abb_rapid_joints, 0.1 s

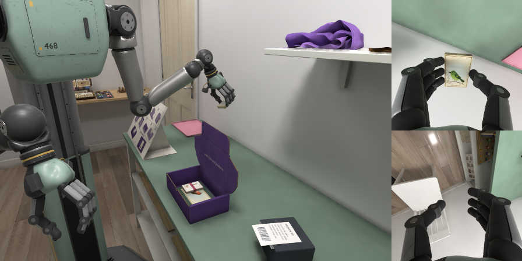R joints -17 -2 2 132 -6 -90 -42, 439 -233 223, 42 0 -91, 63 71 30, 44, tips 0 -32 145, 23 30 147, 0 30 147, -23 30 147. L joints -2 7 51 125 14 -101 -74, 331 621 303, 26 39 -88, -95 25 -17, 48, tips 0 34 145, 23 -32 147, 0 -32 146, -23 -31 146. Torso joints 937. Base. Camera 888 -401 591, -54 76 -36, 81 58 -1
T_ROB_R: MoveAbsJ [-16.7,-1.9,2.0,131.8,-5.7,-89.9,-42.5], vmax, fine, tool0;
T_ROB_R: g_MoveTo 44.3;
T_ROB_R: Set_thumb [0.0,-32.0,144.9];
T_ROB_R: Set_index [23.0,30.0,146.8];
T_ROB_R: Set_middle [0.0,30.1,146.6];
T_ROB_R: Set_ring [-23.0,29.6,146.7];
T_ROB_L: MoveAbsJ [-1.8,6.9,50.5,124.6,13.9,-101.4,-74.4], vmax, fine, tool0;
T_ROB_L: g_MoveTo 47.6;
T_ROB_L: Set_thumb [0.0,33.6,144.9];
T_ROB_L: Set_index [23.0,-31.8,146.6];
T_ROB_L: Set_middle [0.0,-31.7,146.3];
T_ROB_L: Set_ring [-23.0,-31.5,146.4];
Set_torso [937.4];
Set_base [0.0,0.0,0.0];

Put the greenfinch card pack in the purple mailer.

T_ROB_R: MoveAbsJ [-16.6,-1.9,2.0,131.9,-5.7,-90.0,-42.5], vmax, fine, tool0;
T_ROB_R: g_MoveTo 44.0;
T_ROB_R: Set_thumb [0.0,-32.4,144.8];
T_ROB_R: Set_index [23.0,29.5,146.8];
T_ROB_R: Set_middle [0.0,30.3,146.8];
T_ROB_R: Set_ring [-23.0,29.7,146.6];
T_ROB_L: MoveAbsJ [-2.0,6.6,43.5,128.5,14.2,-101.6,-69.6], vmax, fine, tool0;
T_ROB_L: g_MoveTo 32.7;
T_ROB_L: Set_thumb [0.0,24.7,143.1];
T_ROB_L: Set_index [23.0,-26.9,145.8];
T_ROB_L: Set_middle [0.0,-27.0,145.6];
T_ROB_L: Set_ring [-23.0,-25.8,145.6];
Set_base [-0.1,0.0,0.0];
